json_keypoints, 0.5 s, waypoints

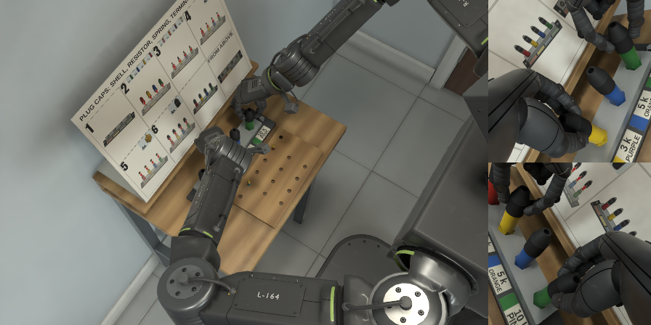R 531 -90 84, -2 6 -100, 86 50 1, 17, tips 13 24 105, 20 54 106, 5 54 105, -9 36 47, -18 35 43. L 532 29 85, -1 0 -100, -87 50 1, 18, tips 13 -23 105, 20 -52 105, 5 -54 105, -9 -36 48, -18 -35 43. Base. Camera 187 399 1189, 24 -32 -92, -83 -56 -2
{"right": {"points": [533.7, -97.7, 203.7, 515.2, -99.3, 83.7, 547.2, -80.7, 84.2], "thumb": [12.7, 24.3, 105.0], "index": [20.2, 53.5, 106.2], "middle": [5.1, 54.2, 104.6], "ring": [-8.8, 35.6, 47.4], "little": [-18.4, 35.2, 43.0]}, "left": {"points": [532.9, 29.6, 205.3, 515.3, 38.7, 85.4, 548.2, 19.9, 85.1], "thumb": [12.9, -22.5, 104.5], "index": [20.0, -52.1, 105.1], "middle": [5.2, -53.8, 105.0], "ring": [-8.6, -35.9, 47.7], "little": [-18.4, -35.3, 43.1]}, "base": [0.0, 0.0, 0.000]}

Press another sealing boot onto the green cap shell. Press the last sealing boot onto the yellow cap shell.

{"right": {"points": [533.5, -97.7, 205.4, 521.4, -95.6, 85.5, 540.7, -84.4, 85.8], "thumb": [13.5, 36.8, 101.9], "index": [18.7, 45.2, 103.9], "middle": [5.1, 51.2, 103.9], "ring": [-9.0, 35.8, 47.3], "little": [-18.0, 34.8, 42.9]}, "left": {"points": [532.4, 29.7, 206.4, 521.4, 35.1, 86.5, 541.2, 23.8, 86.3], "thumb": [13.3, -29.3, 103.1], "index": [19.1, -48.2, 104.5], "middle": [5.2, -51.6, 104.3], "ring": [-8.6, -35.9, 48.8], "little": [-18.0, -35.0, 43.4]}}
